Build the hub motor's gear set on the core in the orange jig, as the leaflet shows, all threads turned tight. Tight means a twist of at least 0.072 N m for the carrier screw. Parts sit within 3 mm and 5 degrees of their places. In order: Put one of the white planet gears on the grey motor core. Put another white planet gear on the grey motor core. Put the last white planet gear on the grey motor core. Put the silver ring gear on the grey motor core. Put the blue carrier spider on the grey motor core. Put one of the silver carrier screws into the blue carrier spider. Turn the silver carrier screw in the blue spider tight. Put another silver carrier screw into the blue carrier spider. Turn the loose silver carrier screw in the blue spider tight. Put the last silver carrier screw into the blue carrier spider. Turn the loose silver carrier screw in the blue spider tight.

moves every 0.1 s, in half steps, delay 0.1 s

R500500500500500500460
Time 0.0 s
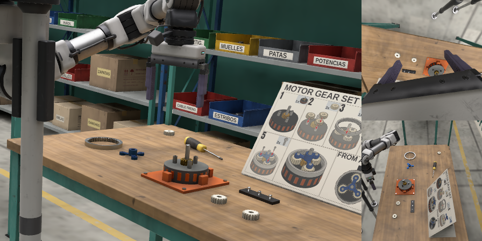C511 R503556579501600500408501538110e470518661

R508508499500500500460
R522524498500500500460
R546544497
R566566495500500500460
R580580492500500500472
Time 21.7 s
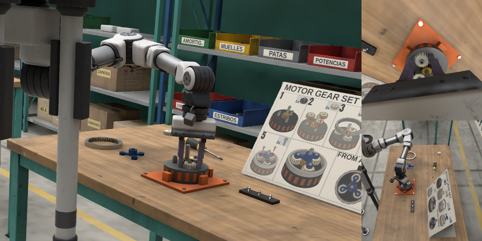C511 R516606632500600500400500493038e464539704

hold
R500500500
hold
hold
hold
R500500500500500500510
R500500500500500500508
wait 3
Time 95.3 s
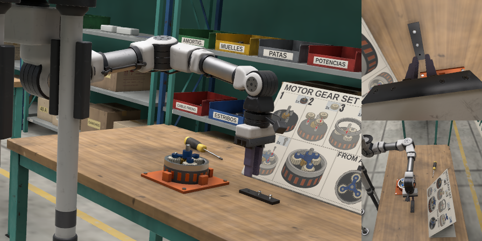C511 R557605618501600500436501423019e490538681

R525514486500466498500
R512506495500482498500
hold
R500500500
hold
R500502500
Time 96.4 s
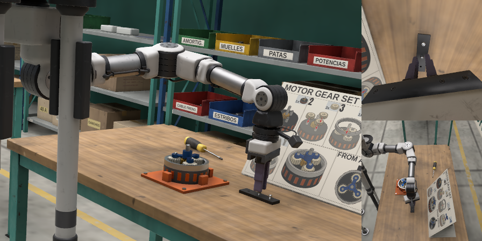C511 R562613616500600499454500411019e495542676

R500506500
hold
hold
R500500500500500500482
hold
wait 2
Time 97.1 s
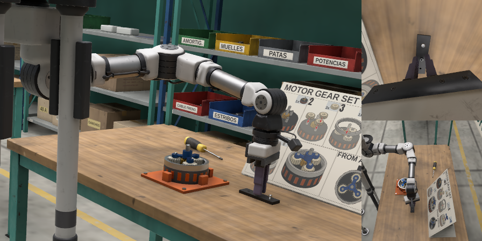C511 R561615616500600499454499411012e495543677

hold
hold
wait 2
R500478500
R500454500
R496428504500492500500
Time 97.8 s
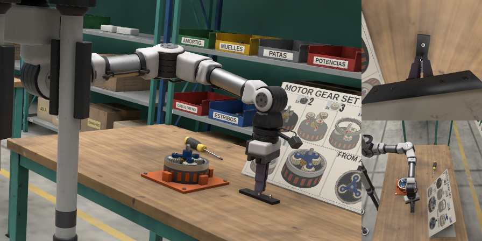C511 R562611616500600499454499411008e495543677

R489412509500480500500
R477420518500460502500
R468440522500442502500
R464462527500434502500
R462474529502434502500
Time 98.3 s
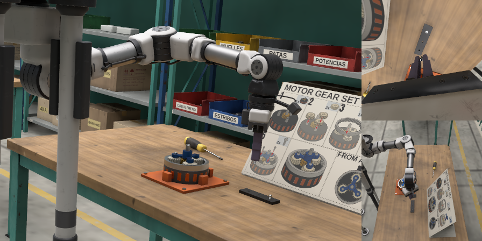C511 R556593620501600498486499401008e489531680

R462482529502434502500
R462484527500432500500e464478529
R462486527500432500500e466500535
R462486529500432500500e466500533
R462488529500434502500e464492529
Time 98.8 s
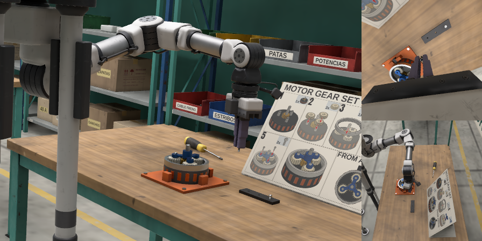C511 R546588627501600499547499412008e480525688

R462488527500434502500e466504531
R462490527500432502500e466506531
R462492529500432500500e462496527
R462492529502432500500e464506529
R462494529500434502500e464508527
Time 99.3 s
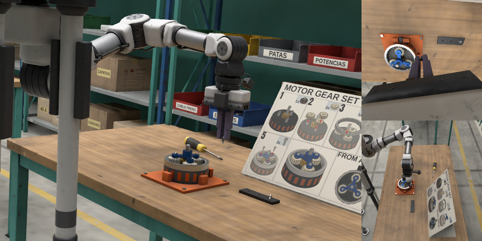C511 R535585635502600500590498456008e470525696

R464498529500434502500e460494523
R462500529500432500500e455480517
R462502527500432500500e453478518
R464510527500434500500
R468532524500442500500
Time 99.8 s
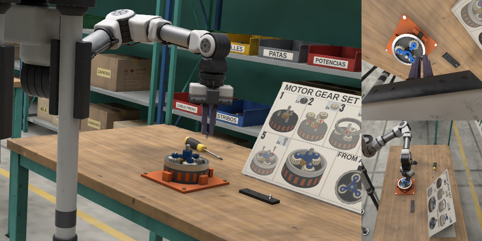C511 R525585642502600500599498517008e458523702

R473548520500452502500
R485546511500472502500
R494536504500490500500
R498520500
hold
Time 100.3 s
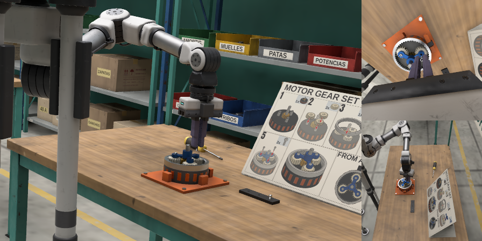C511 R520596645501600500590499544008e453522704

R500500500
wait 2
R500504500
R500506500498500502500
R500508500
R500510500
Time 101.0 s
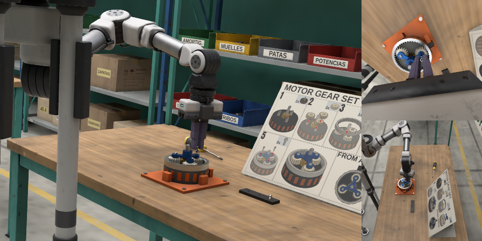C511 R520597645500600500590500544008e453523705

R500510500
R500510500
hold
hold
hold
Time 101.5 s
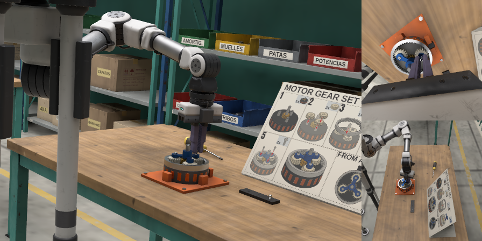C511 R520599646500600499590500544008e454524705

R500502500
R500506500
R500508500
R500508500
R500506500
hold
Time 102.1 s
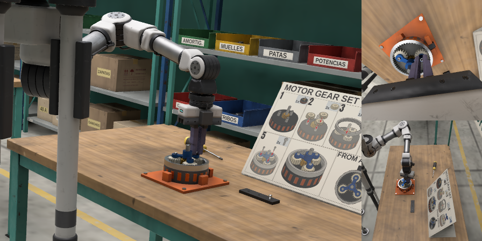C511 R520600646500600499590500544008e454525705

hold
R502502500500548498500
R502502500500598498500e503534510
R502502500500618498500
R502502500500620498500
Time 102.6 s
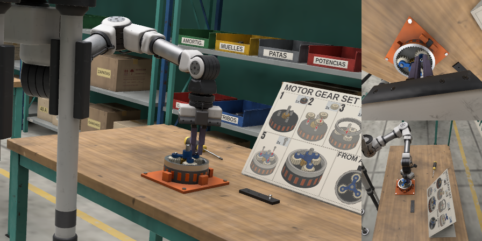C511 R520600646500600500600500500008e454528706

R502502500500620498500
R502502500500620498500
R502502500498620498500
R502502498498622498500
R502502498500622498500
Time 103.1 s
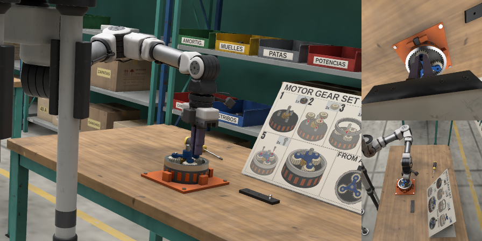C511 R520600646500600499546499411008e454535708

R502502498500620498500e504530504
R502502498500620498500
R502502498500620498500
R502502498498620500500
R502502498498620500500
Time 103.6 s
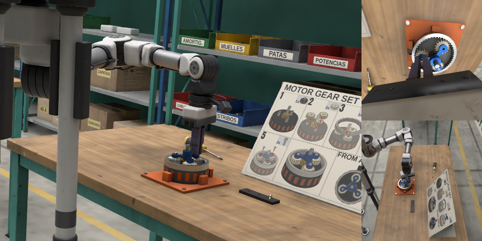C511 R520600646501600500442500419008e455541709

R502502498498620498500
R502502498500622498500
R502502498500622498500
R502502498498620498500e504524500
R500502498498620498500
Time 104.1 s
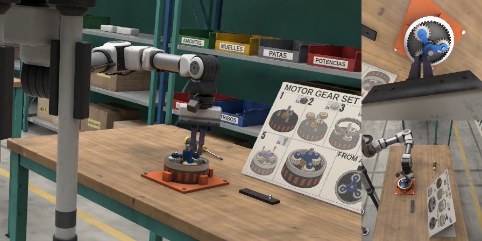C511 R520600646501600500401501515008e456546709

R502502498498620498500
R502502498500620500500
R502502498500620500500
R500502498500622498500e504520498
R500502498498620498500
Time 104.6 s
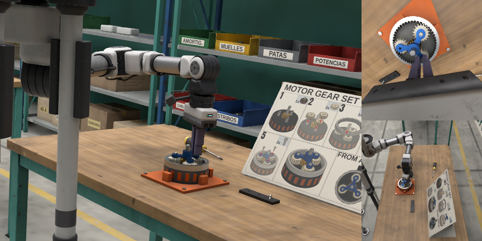C511 R520600646500600500468500595008e456550709

R500502498498618498500
R500502498500610500510
R502500498500572500506
R502500498498530500500
hold
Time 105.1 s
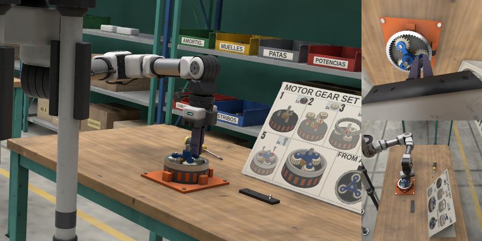C511 R520600646500600500550500586009e457553709

hold
hold
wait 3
R498500500500452500500
R498498500502402500500
R500498500502382502500e498488502
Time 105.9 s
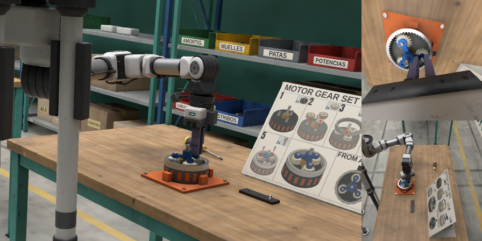C511 R520600645501600499530501595014e456553709

R500498500500382502500
R500500500500382500500
R500500500500380500500
R500500500500380500500e498488500
R500500502500380502500
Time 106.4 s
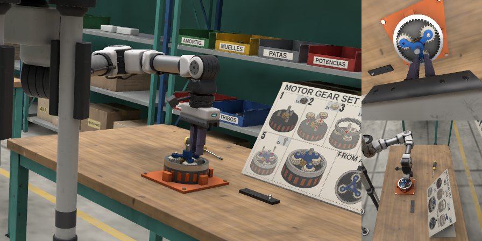C511 R520600645501600500429501570014e456549709

R500500500498382502500
R500500500500382500500
R500500500500380500500e496486500
R500500500500380500500
R500500500500380500500
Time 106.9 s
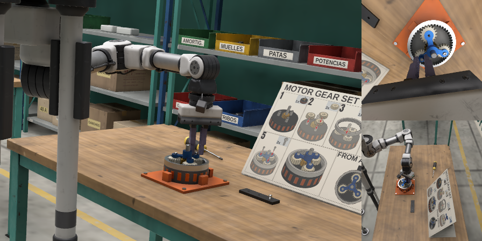C511 R520600645501600499405500468014e456545709

R500500500500382502500
R500500500500382502500e500484498
R500500500500380500500
R500500500500380500500
R498500500500382500500
